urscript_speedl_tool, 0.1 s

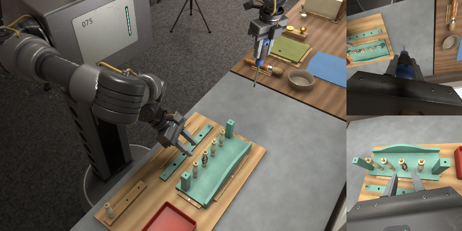R 43 811 598, 66 71 -23, -36 4 -93, 36. L 279 604 828, 0 100 0, 89 0 46, 32. Base. Camera 925, -1 74 67, 100 2 0

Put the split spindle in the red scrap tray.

speedl(in_tool([0.007, 0.010, 0.002, 0.10, 0.07, -0.21]), a=5) # right
rq_move(172) # right
speedl(in_tool([0.000, 0.000, 0.000, 0.00, 0.00, 0.00]), a=5) # left
rq_move(255) # left
set_base([0.000, 0.000, 0.00])
